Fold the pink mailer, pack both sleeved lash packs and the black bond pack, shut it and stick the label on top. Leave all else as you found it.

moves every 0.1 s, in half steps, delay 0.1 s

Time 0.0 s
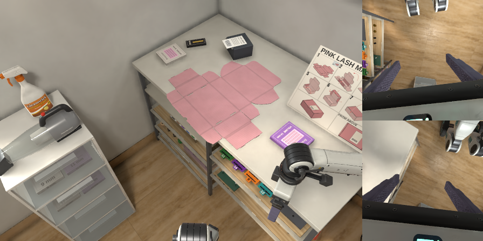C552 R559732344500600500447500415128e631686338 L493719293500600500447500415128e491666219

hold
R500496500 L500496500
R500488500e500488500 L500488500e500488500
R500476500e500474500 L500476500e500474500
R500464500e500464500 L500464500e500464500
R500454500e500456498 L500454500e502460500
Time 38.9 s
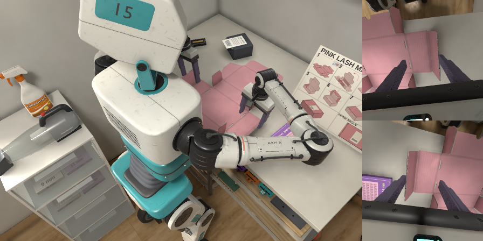C552 R551752445491599511434486574092e579686365 L491752512511599489434515573086e408687522

R484558516484498488500 L514560486514502516460e552518501
R498562500482498488460 L488560512518500522461
R518558480482500486460 L467546539524498524500
R531554466482500486460 L463526543524500522488
R530546468490500492473 L484498522516500514500
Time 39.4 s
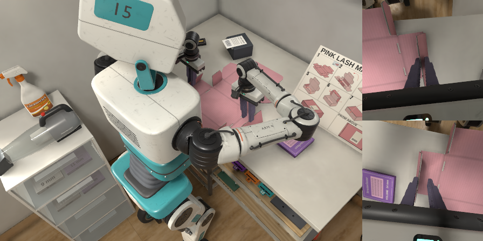C552 R551757445510599488434516574016e576684384 L490760513492599508433489574007e422689523

hold
L500500502500500500500
hold
L500500502
hold
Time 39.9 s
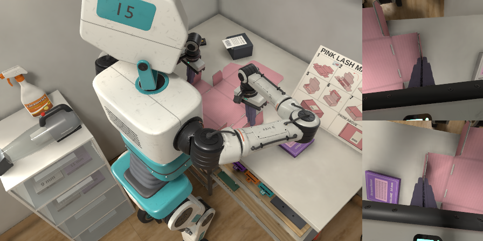C552 R554759442512598486434518573002e576686383 L489760514489599513434483573002e423689523

R498506500
hold
R500504500500500498500 L500500500
R502492502498498496500 L506488496504500504500
R508478506494498492500 L516474492508498508500
R522464510496496494500 L530464484506496506500
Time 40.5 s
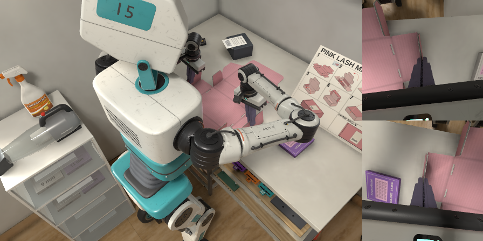C552 R554759442512598485434519573002e576686384 L489759514488598514434481573002e425688523

R532456514500494498500 L540456477500494502500
R532450520504494502500e506466494 L552452471496494496500
R528450528508494506500 L559452465492494492500e546468495
R527456534510492510500 L563458465490492490500e540464495
R525464534512492510500 L563466467488492488500e540478491
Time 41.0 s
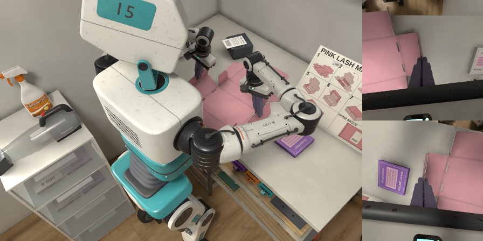C552 R562747446515598485431521569002e576678385 L500747508485598515431479569002e439683522

R521474534510494510500 L558476471490494488500e532488492
R520484526510494510500 L544488481490494490500e520498494
R536510499510496510500 L508514510490496488500
R554532475512498512534 L476534532488498486534
R538528477 L476530526
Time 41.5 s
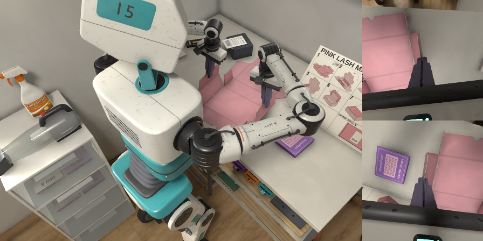C552 R570742451507600493426509566002e577677382 L511742504493600506426490567002e444681521

R514510492504500504500 L492516508496498496500
hold
hold
L498500502
hold
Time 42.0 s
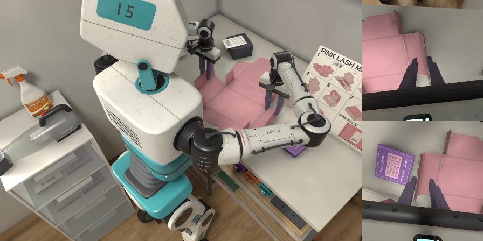C552 R575746448503600497425504566036e579679375 L508746507497600502425496566036e437683522

hold
R502498498 L498498502
R514482488502500502500 L486482512498500498500
R522464480502498502500 L478464520498500496500
R506462490502486502500 L492458508498500496500
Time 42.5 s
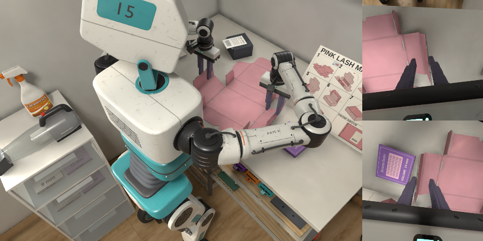C552 R576744447502600498425503567036e579679373 L507744508498600502425497566036e435683523

R486470504502474502500 L514466490498502498500
R474480504502466502500 L532476478
R468486496502464502500 L542484473498500500500
R466492489504464500500 L546494471
R464498485504464500464 L546500471
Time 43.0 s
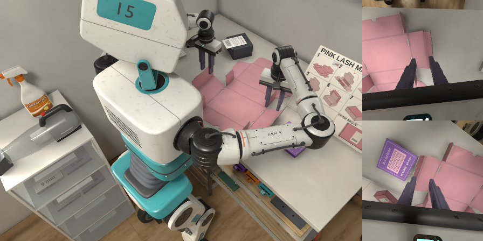C552 R572737446501600501412500547036e580676371 L511736506500600500425500567036e439680522

R462504481504464500500 L546502473
R462504479504464500500e504498478 L546502473500500498540e546494483
R462506477504466500500e502496476 L546504473500500498540e544492483
R460506477504466500500 L546504473500500498540
R460506477502464500500 L546504473500500500540
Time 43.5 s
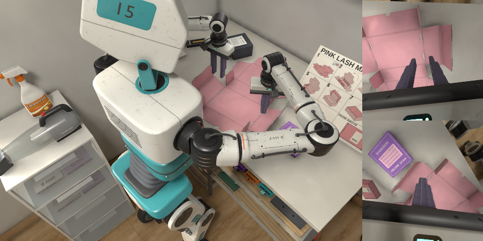C552 R562737440501600505401500514000e580676365 L524736498500600499425500567036e452679518

R462506479504464500500 L546504473500500500540
R462506479504464500500 L546506473502500498540
R462506477504464500500 L544510473502500498540
R460508477504464500500 L540518475500500500540
R462510479502464500500 L536530479500500500534
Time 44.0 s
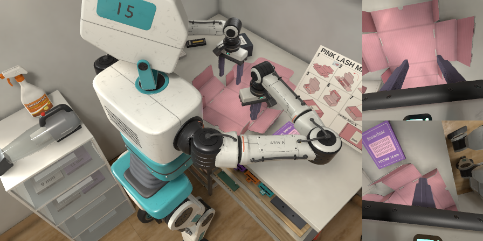C552 R551739434500600509402501480000e580678359 L536738491500600500425500566090e464679511

R464514479502464498500 L526540484
R464520481502466498500 L516548490
R466528483502466498500 L508552496502500500500
R470534482502464498500 L504552500
R474536484502466498500 L502550500
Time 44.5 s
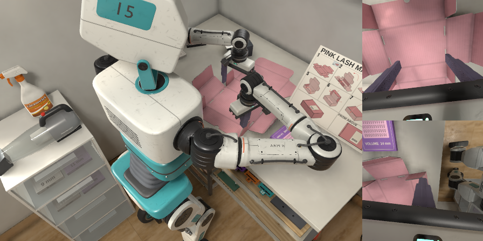C552 R541743429498599511415504448000e580681356 L542749487499600501425499566124e470684505

R476538488502468498500 L500546500e498516498
R482538492502474498500 L500538500500500500500
R486532494500480498500 L500528500
R492518496500488498500 L500516498
R498504498500496500500 L500506500
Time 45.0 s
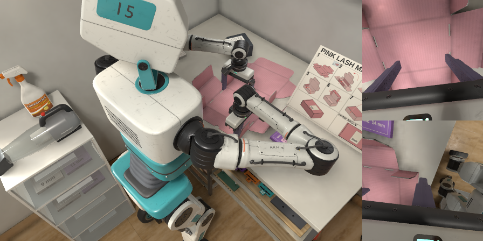C552 R535753426497599512432507427000e579685356 L542760487499600501425498566124e470689504

hold
hold
R504522502 L502528500
R508540504e500508496 L504552500502500502500
R510538506e500506498 L502550500
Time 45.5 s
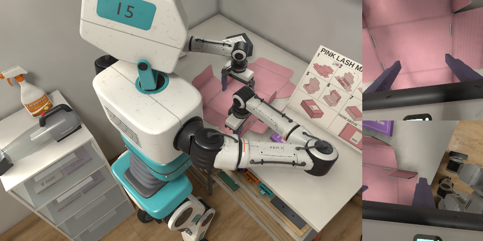C552 R535756426497599512433507426000e579687355 L543763487499600501425499566124e470691503

R510522508e498508502 L502534500
R508510508 L500524500500500498500
R510502512 L498526500
R508496512 L498530500
R510490512 L498534502
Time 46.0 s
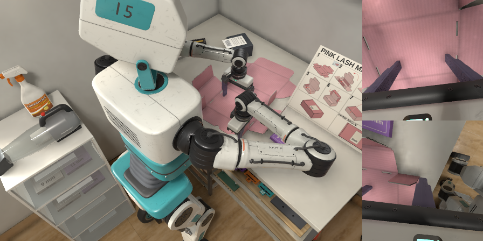C552 R538761428497599512433507426000e579688356 L543771487500600501425500567123e470694502

R514480516
R518470522
R524466530
R533466536
R541470545
